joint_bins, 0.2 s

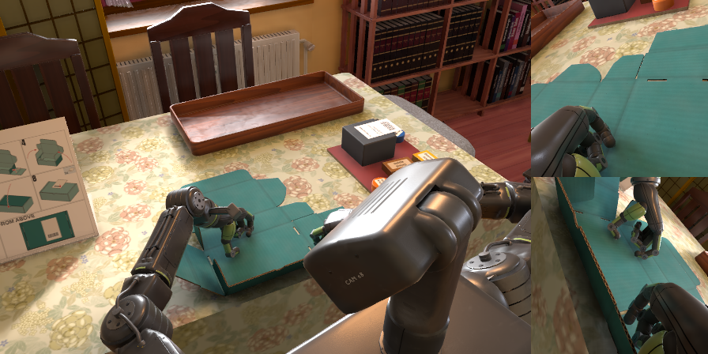R joints 54 78 -59 134 64 -53 27, 396 -228 769, 8 5 -100, 85 52 9, 29, tips 16 17 107, 16 78 108, 6 44 75, -10 41 66, -21 39 60. L joints 75 6 -70 55 90 -64 -14, 561 -82 751, -22 -13 -97, -50 87 0, 29, tips 17 -16 107, 16 -77 107, 6 -44 74, -10 -40 66, -21 -39 59. Torso joints 229. Base. Camera -176 300 1544, 69 -43 -58, -55 -83 -5

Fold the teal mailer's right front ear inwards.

138 116 132 107 151 122 99 76 128 128 128 128 128 128 128 128 128 128 128 128 128 128 128 128 128 128 128 128 128 128 80 127 128 127 128 128 128 128 128 128 128 128 128 128 128 128 128 128 128 128
